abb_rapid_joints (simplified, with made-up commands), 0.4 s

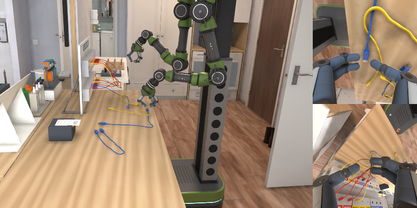R joints 34 -6 136 11 -87 -163, 423 -368 1033, 22 26 -94, -76 64 0, 20, tips 0 -19 130, 12 18 131, -12 18 131. L joints -19 -26 118 -2 -53 -157, 343 101 832, -4 -22 -97, 100 -2 -4, 21, tips 0 20 130, 12 -18 130, -12 -18 131. Torso joints 688. Base. Camera 528 1843 1429, -13 -94 -31, -99 12 5
T_ROB_R: MoveAbsJ [33.8,-5.7,135.5,10.9,-87.2,-162.6], v10, fine, tool0;
T_ROB_R: g_MoveTo 20.4;
T_ROB_R: Set_thumb [0.0,-19.2,129.5];
T_ROB_R: Set_index [11.5,18.2,130.8];
T_ROB_R: Set_middle [-11.5,18.4,130.7];
T_ROB_L: MoveAbsJ [-18.8,-26.1,118.3,-1.6,-52.5,-157.0], v10, fine, tool0;
T_ROB_L: g_MoveTo 21.0;
T_ROB_L: Set_thumb [0.0,19.9,129.9];
T_ROB_L: Set_index [11.5,-18.3,130.3];
T_ROB_L: Set_middle [-11.5,-18.1,130.6];
Set_torso [688.3];
Set_base [0.0,0.0,0.0];

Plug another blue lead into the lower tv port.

T_ROB_R: Set_thumb [0.0,-19.2,129.6];
T_ROB_R: Set_index [11.5,18.3,130.7];
T_ROB_R: Set_middle [-11.5,18.4,131.0];
T_ROB_L: MoveAbsJ [-18.5,-25.4,112.8,-1.4,-47.6,-157.2], v80, fine, tool0;
T_ROB_L: g_MoveTo 21.3;
T_ROB_L: Set_thumb [0.0,20.1,130.0];
T_ROB_L: Set_index [11.5,-17.9,130.2];
T_ROB_L: Set_middle [-11.5,-18.1,130.5];
Set_base [0.0,-0.1,0.0];
